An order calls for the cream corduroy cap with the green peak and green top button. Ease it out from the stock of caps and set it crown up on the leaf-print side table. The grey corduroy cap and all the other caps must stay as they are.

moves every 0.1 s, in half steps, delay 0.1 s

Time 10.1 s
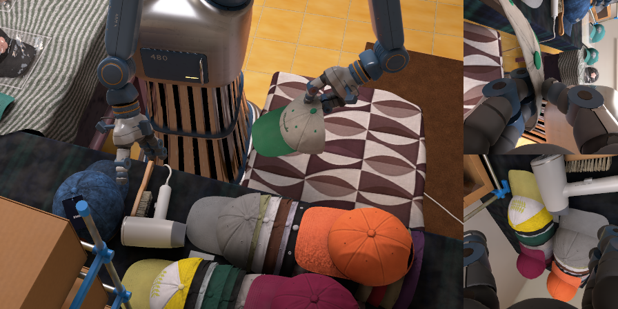C557 R445806445516578440543549576115t500428616i515570617m485570617e450706528 L552821501419552472443418512000t500511615i515491619m485491619e570724530

L565562553502468503500
L566566551501468502500
L563568550499470503500
L558574546499472503500
L553578542501474502500
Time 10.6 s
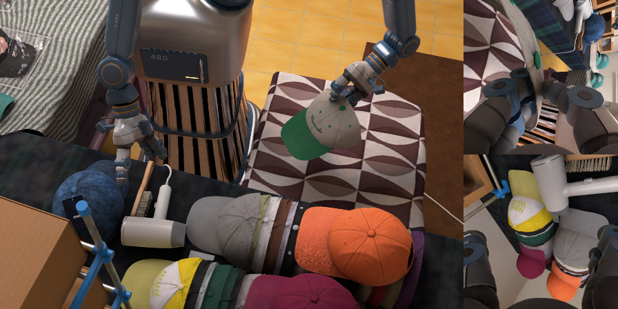C557 R445806445516578440543549576115t500428616i515570617m485570617e450706528 L570840515429549449445417495000t500511614i515491619m485491619e582743541

L544576536501480502500
L535572530499484503500
L525560520498488501500i505510494
L516546514500492500500
L511538510
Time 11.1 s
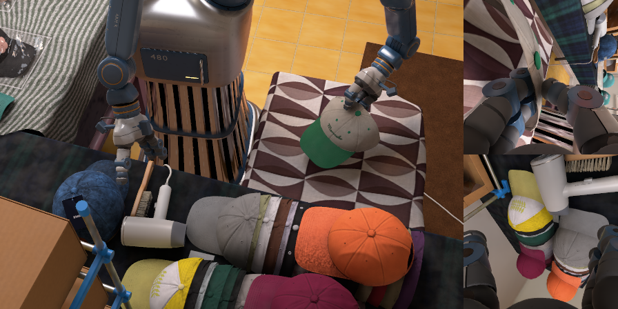C557 R445806445516578440543549576115t500428616i515570617m485570617e450706528 L581860523438548438449415486000t500511614i515491619m485491619e586763549

L507532507500496500500t500493496i502508496m498507497
L507528507t500498499i501503499m499502499
L506522506t500501500i500499499m500499499
L502512503t500501500i500496499m500495499
Lt500502499i501497497m500496498
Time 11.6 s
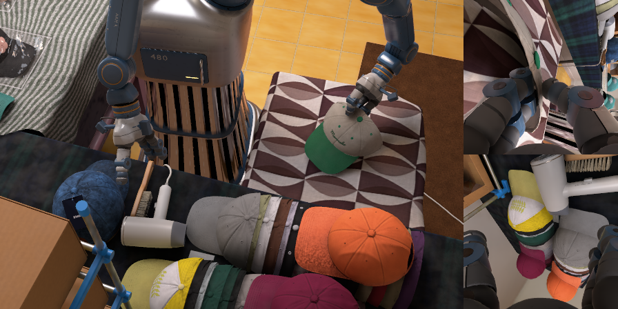C557 R445806445516578440543549576115t500428616i515570617m485570617e450706528 L583867525439548437449415485001t500512615i514489619m485489619e586770551

Li501496499m500494500
Lt500506500i501493499m500494499
Lt500512501i501486500m500488500
Lt500517501i501482498m500483500
L500500500t500519501i500481499m500484500
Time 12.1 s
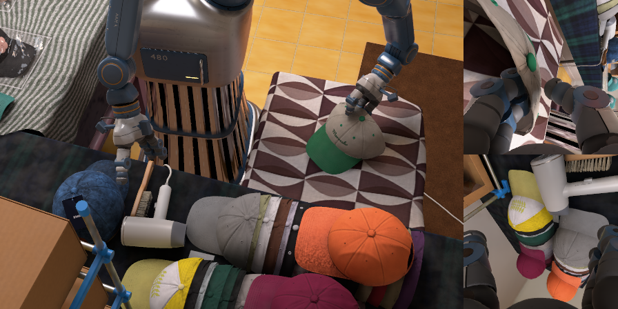C557 R445806445516578440543549576115t500428616i515570617m485570617e450706528 L583867525439548437449415485021t500522615i515478617m485479618e586770551

L503500501t500515501i500486500m500486500
L504500502i500492501
L510498508t500505500
L521496518
L531492526
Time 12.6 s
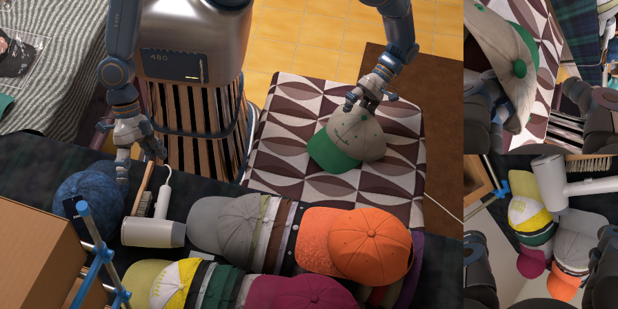C557 R445806445516578440543549576115t500428616i515570617m485570617e450706528 L585867526439548437449415485048t500536616i515465617m485466618e586771553

L534486528
L537476528503498498500t500505500i500495500m500494500
L537462528505498492500t500510500i500489500m500489500
L532448524509500487500t500515500i500485500m500485500e505436492
L526436519512500485500t500512500e501418480
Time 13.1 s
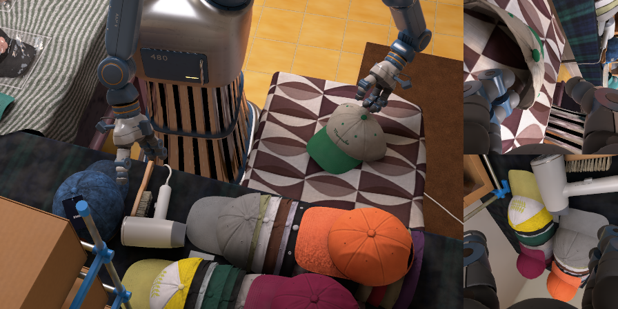C557 R445805445516578440543549576115t500428616i515570617m485570617e450706528 L595858534442554439444419481064t500544616i515457618m485457618e588763555

L520440513510500486500
L514458510508502490500
L507476507506502494500
L505490504502500496500
hold
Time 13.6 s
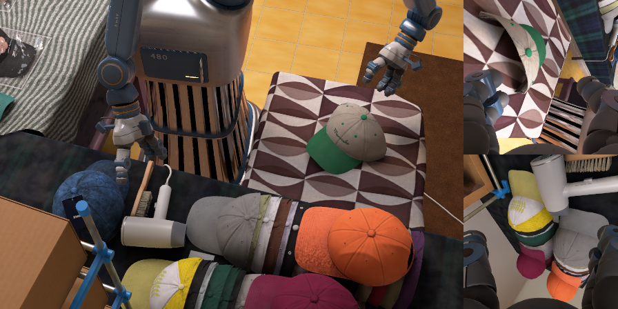C557 R445806445516578440543549576115t500428616i515570617m485570617e451706528 L599848537447563443437426476079t500552616i515450618m485450618e587750553

hold
hold
hold
hold
hold
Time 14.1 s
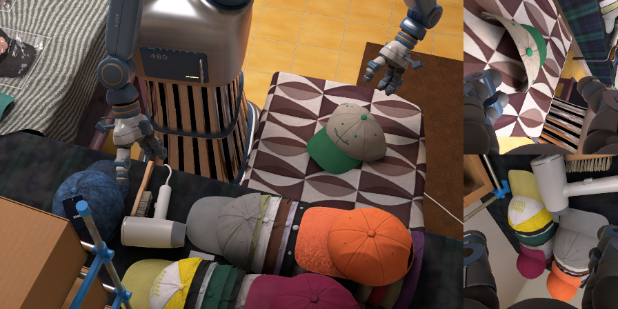C557 R445806445516578440543549576115t500428616i515570617m485570617e451705528 L599848537447563443437426477079t500552616i515450618m485450618e587750553

hold
hold
hold
hold
hold
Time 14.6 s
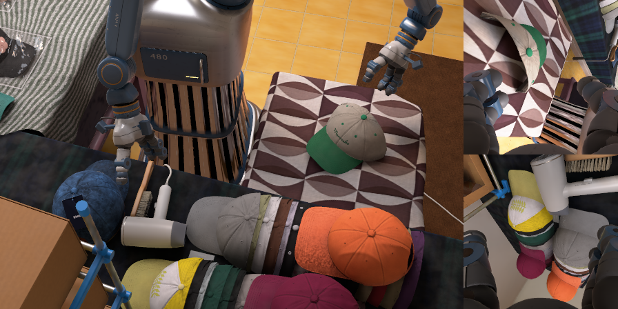C557 R445806445516578440543549576115t500428616i515570617m485570617e451705528 L599848537447563443438426477079t500552616i515450618m485450618e587750553

done
